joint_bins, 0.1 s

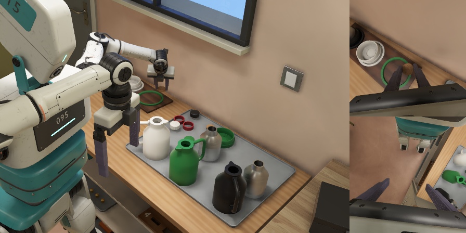R joints 135 17 -99 90 -47 96 -108, 371 -33 435, 0 0 -100, 0 100 0, 128. L joints 94 126 -113 80 -119 62 80, 16 834 92, -19 44 -88, 92 40 0, 40. Torso joints 393. Base. Camera 826 -650 1107, -36 73 -58, 88 47 5

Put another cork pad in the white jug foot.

128 128 128 128 128 128 128 255 128 133 128 121 130 126 125 68 128 128 128 128
